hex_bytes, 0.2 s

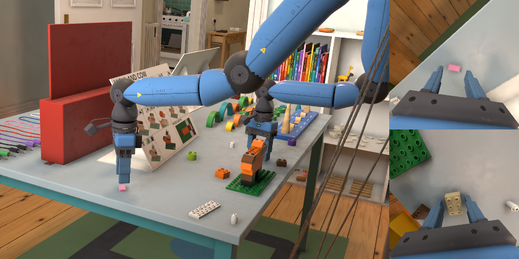R 252 504 1447, 0 100 -1, -77 0 64, 52. L -160 476 1134, 0 100 0, -26 0 97, 52. Base. Camera 520, 2 29 96, 100 -7 0

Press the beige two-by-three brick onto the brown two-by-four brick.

7FF800806800800800E06800800800800800800729800800800
